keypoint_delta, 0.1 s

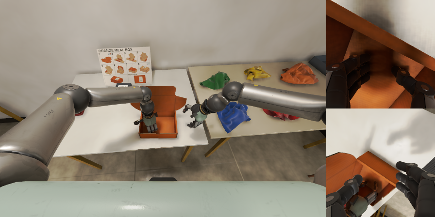R 151 621 375, -32 92 24, 49 38 -79, 65, tips 0 -45 145, 23 38 147, 0 37 146, -23 38 146. L -87 752 385, -1 100 0, -40 0 92, 40, tips 0 30 145, 23 -28 147, 0 -28 146, -23 -28 147. Base. Head 0 54. Camera 776, 0 82 58, 100 0 0

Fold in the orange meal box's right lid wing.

R520497522505505494462489480t500504500i500501500m500501500r500500500 L500500500498500504502500496t500501500i500500500m500499500r500500500
